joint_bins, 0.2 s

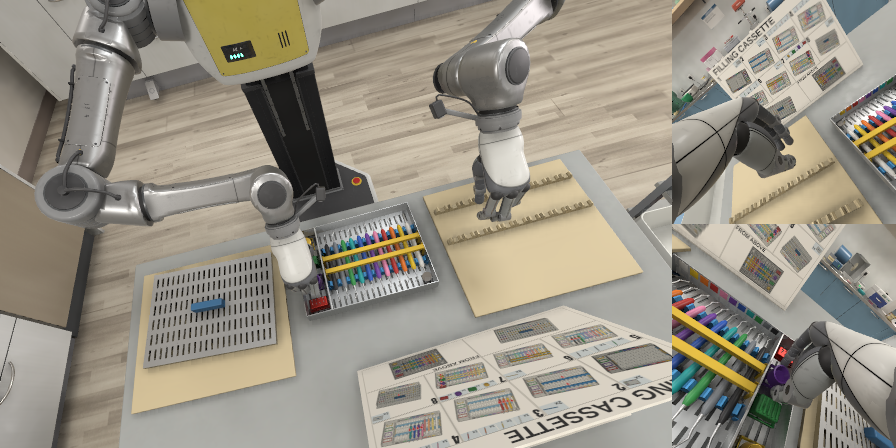R joints 66 35 -86 113 29 -82 100, 604 -10 27, 0 0 -100, 100 1 0, 21, tips 14 25 134, 17 76 136, 7 48 71, -11 45 62. L joints 39 79 -45 129 47 -68 65, 593 343 152, 1 -1 -100, -100 1 -1, 15, tips 16 -35 135, 26 -66 136, 7 -67 136, -11 -44 71. Torso joints 752. Base. Camera 882 85 721, -50 -2 -87, 21 97 -15

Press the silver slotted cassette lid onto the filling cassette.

128 129 128 129 129 128 128 53 129 129 128 128 128 128 127 128 131 128 126 131 128 128 128 128 128 128 128 38 128 128 128 128 128 128 128 128 128 128 128 128 128 128 128 128
